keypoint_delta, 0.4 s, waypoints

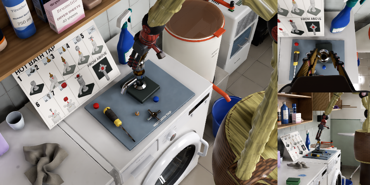R -54 1105 1006, -24 94 23, 68 0 73, 48. Camera 1296, -4 79 61, 100 5 0

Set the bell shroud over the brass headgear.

R500502499507500506495500493
